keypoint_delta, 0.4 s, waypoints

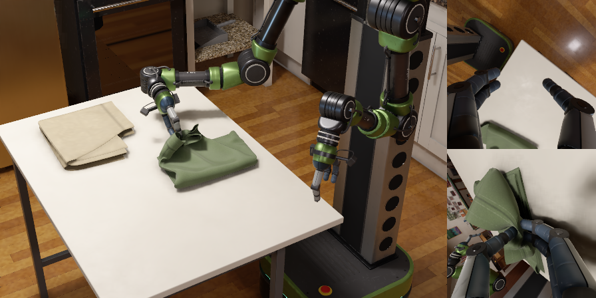R -146 1241 1920, 39 66 -64, -16 74 66, 3, tips 0 -14 143, 12 6 145, -12 5 145. L 272 1194 1586, 5 100 8, -49 9 -87, 70, tips 0 44 146, 12 -43 146, -12 -43 147. Base. Camera 1287, 0 56 83, 100 0 0

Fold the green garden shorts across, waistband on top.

R497497505508464467492537532t500475503i500531502m500529501 L500500500502500504498500496t500499500i500500500m500500500 B500500500
